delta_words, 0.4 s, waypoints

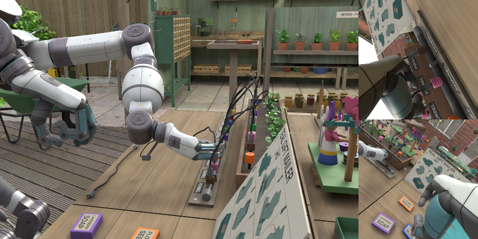R -237 263 700, 0 100 0, 100 0 -5, 9, tips 24 37 133, 26 79 135, 8 54 93. L 113 403 1037, 89 21 40, -41 -1 91, 8, tips 24 -38 133, 26 -78 136, 9 -56 86. Base. Camera 499, 0 28 96, 100 1 0

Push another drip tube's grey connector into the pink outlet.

R down 1 open 1t500499499i500500500m500500499 L down 1 close 8t500494500i501507500m500501507
